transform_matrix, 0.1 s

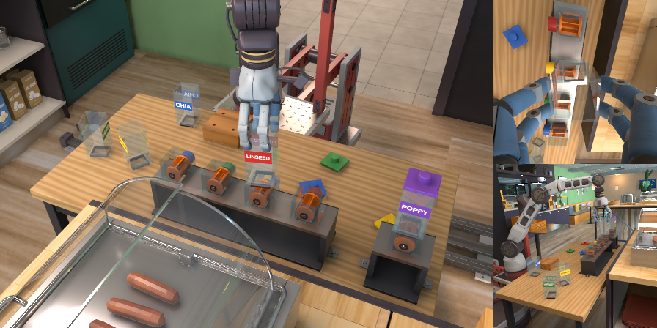R 879 326 288, 7 8 -99, 96 28 9, 51, tips 18 -34 146, 18 33 146, -18 33 146, -18 -34 146. Base. Camera 1538 699 865, -65 -40 -65, -52 86 -1
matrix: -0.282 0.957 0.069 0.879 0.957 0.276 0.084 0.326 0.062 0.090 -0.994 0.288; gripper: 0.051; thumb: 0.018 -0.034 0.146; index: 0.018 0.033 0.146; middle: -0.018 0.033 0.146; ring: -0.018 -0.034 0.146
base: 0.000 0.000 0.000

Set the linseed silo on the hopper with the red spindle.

matrix: -0.163 0.983 0.078 0.863 0.983 0.155 0.098 0.380 0.085 0.093 -0.992 0.290; gripper: 0.036; thumb: 0.018 -0.002 0.135; index: 0.018 -0.012 0.126; middle: -0.018 -0.012 0.126; ring: -0.018 0.012 0.126
